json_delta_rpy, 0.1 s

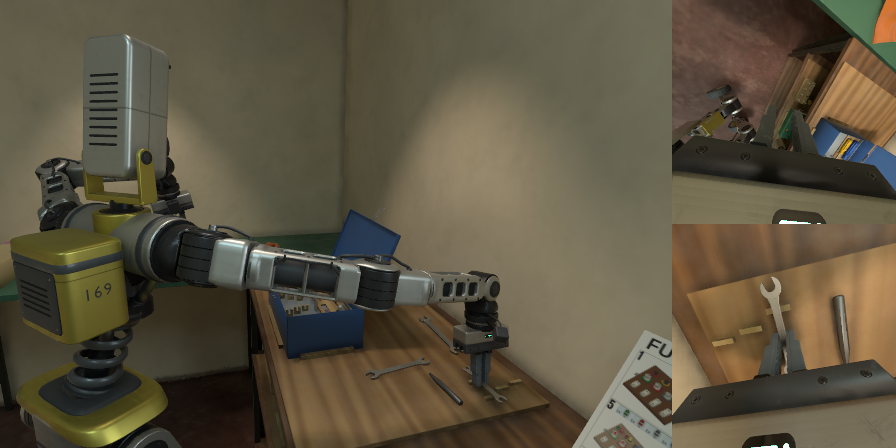R 412 -652 35, -10 -10 -99, -74 67 0, 8. L 364 240 254, 25 0 -97, 84 -50 22, 22. Base. Camera -409 -738 549, 85 48 -22, 49 -87 2

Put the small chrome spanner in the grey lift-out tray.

{"right": {"position": {"x": -0.9, "y": 4.3, "z": 8.2}, "rotation": {"roll": 0.3, "pitch": 0.0, "yaw": 3.4}, "grip": 0.00}}
